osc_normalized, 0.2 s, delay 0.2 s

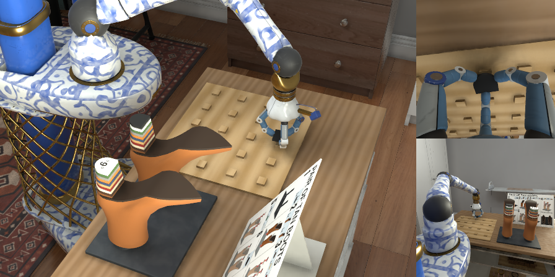R 633 -2 33, 1 0 -100, -63 -78 -1, 35, tips 0 -25 132, 22 12 132, -23 13 132. Base. Camera 882 -1193 1100, -27 70 -66, 94 35 -2

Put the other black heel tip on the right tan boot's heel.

[-0.013, -0.019, 0.259, 0.002, 0.003, 0.192, 0.71, 0.000, 0.000, 0.000, 0.000, 0.000, 0.000, 0.002, -0.007, -0.002, 0.000, 0.000, 0.000]
